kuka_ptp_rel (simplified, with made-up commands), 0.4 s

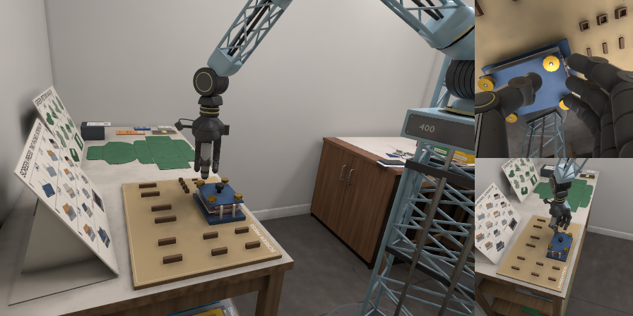R joints 34 54 -16 93 22 36 63, 568 -508 127, 0 0 -100, -56 -83 0, 30, tips 0 -28 176, 30 25 178, 0 26 178, -30 25 178. Torso joints 715. Camera 1022 241 472, -58 -75 -32, -81 58 9

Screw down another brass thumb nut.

PTP_REL {A1 7.61, A2 -2.12, A3 9.96, A4 2.97, A5 -13.77, A6 -3.51, A7 -34.82}
GRIP(29.9)
